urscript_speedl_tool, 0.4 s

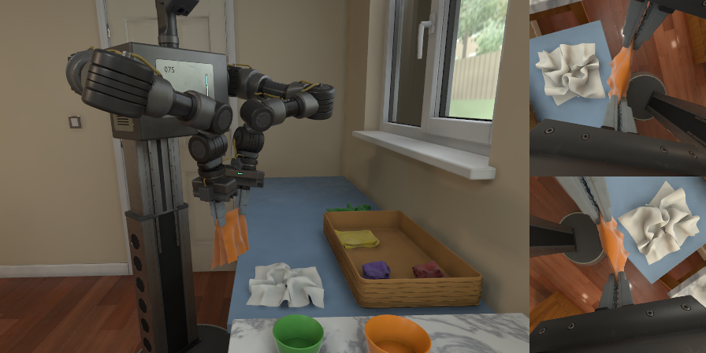R -127 306 816, 7 99 12, 87 0 -49, 4. L -77 307 905, -13 96 -23, -88 0 48, 4. Base. Camera 1299, 0 22 98, 100 2 0

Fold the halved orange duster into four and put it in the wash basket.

speedl(in_tool([0.002, 0.002, 0.000, 0.00, 0.00, 0.00]), a=5) # right
rq_move(255) # right
speedl(in_tool([-0.001, 0.000, -0.001, 0.00, 0.00, 0.00]), a=5) # left
rq_move(241) # left
set_base([0.063, 0.002, 0.193])
